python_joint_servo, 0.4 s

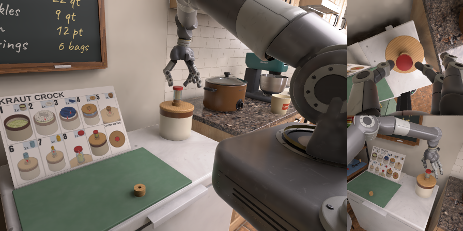R joints -12 57 -52 64 24 81 44, 779 -166 279, 16 -3 -99, -22 -97 -1, 53, tips 0 -40 175, 30 97 175, 0 36 178, -30 97 175. Torso joints 883. Camera -83 398 472, 80 -50 -34, -52 -85 5
arm.servo_j([-0.214, 0.992, -0.913, 1.113, 0.413, 1.417, 0.771])
arm.gripper.move(0.053)
arm.move_thumb(0.000, -0.040, 0.175)
arm.move_index(0.030, 0.097, 0.175)
arm.move_middle(0.000, 0.036, 0.178)
arm.move_ring(-0.030, 0.097, 0.175)
torso.move(0.883)

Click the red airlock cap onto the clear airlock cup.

arm.servo_j([-0.378, 0.783, -0.964, 1.466, 0.528, 1.128, 0.747])
arm.gripper.move(0.080)
arm.move_thumb(0.000, -0.054, 0.176)
arm.move_index(0.030, 0.121, 0.159)
arm.move_middle(0.000, 0.051, 0.178)
arm.move_ring(-0.030, 0.123, 0.158)
